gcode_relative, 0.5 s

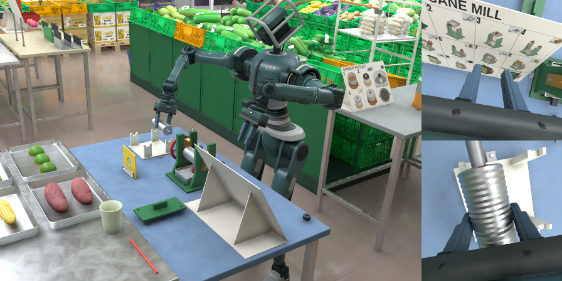R 516 -287 967, 35 19 -92, 94 -5 34, 55. L 567 415 1165, 43 -1 -90, -4 -100 -1, 31. Base. Camera 1632 1635 1861, -55 -74 -40, -81 59 3

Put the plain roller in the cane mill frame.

T1 G91 G1 X1.9 Y11.4 Z20.5 A0.0 B0.0 C0.0 S45.5
